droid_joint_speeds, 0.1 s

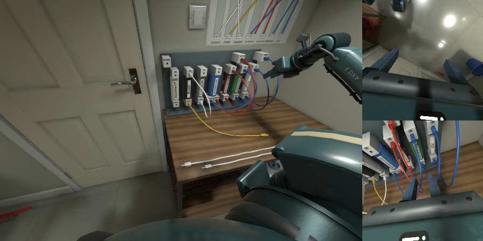R joints 99 111 -73 91 -97 66 6, 346 -709 279, 69 -33 -65, -45 -89 -1, 26. L joints 151 89 -125 125 -73 110 -142, 301 378 210, 0 0 -100, 1 100 0, 110. Torso joints 318. Base. Head -34 38. Camera 101 -48 459, 65 -44 -61, -56 -83 0

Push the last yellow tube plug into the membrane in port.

[0.01, 0.34, -0.23, 0.77, -0.72, 0.06, 1.23, 0.76, -0.01, 0.02, -0.01, 0.02, -0.03, -0.02, 0.00, 0.00, 0.011, 0.000, 0.000, 0.00, 0.00, 0.00]
